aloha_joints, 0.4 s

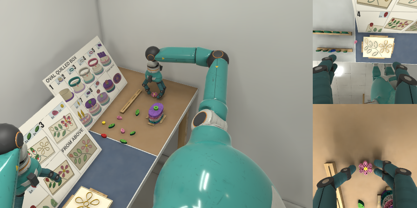R joints 79 109 -51 95 -75 84 10, 463 -511 25, -1 0 -100, -100 -2 1, 41, tips 0 -29 145, 12 29 146, -12 29 146. L joints 148 91 -71 109 -55 116 -31, 400 277 260, 0 0 -100, 0 -100 0, 126, tips 0 75 145, 12 -74 147, -12 -74 147. Torso joints 311. Base. Camera -52 467 915, 34 -67 -66, -89 -45 -1
[2.576, 1.586, -1.243, 1.897, -0.957, 2.022, -0.533, 1.00, 0.000, 0.075, 0.145, 0.012, -0.074, 0.147, -0.012, -0.074, 0.147, 1.377, 1.904, -0.886, 1.661, -1.304, 1.472, 0.182, 0.33, 0.000, -0.029, 0.145, 0.012, 0.029, 0.146, -0.012, 0.029, 0.146, 0.311, 0.000, 0.000, 0.000]

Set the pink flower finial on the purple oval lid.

[2.576, 1.586, -1.243, 1.896, -0.957, 2.022, -0.534, 1.00, 0.000, 0.075, 0.145, 0.012, -0.074, 0.147, -0.012, -0.074, 0.147, 1.377, 1.905, -0.885, 1.661, -1.304, 1.473, 0.182, 0.21, 0.000, -0.024, 0.145, 0.012, 0.024, 0.146, -0.012, 0.024, 0.147, 0.311, 0.000, 0.000, 0.000]
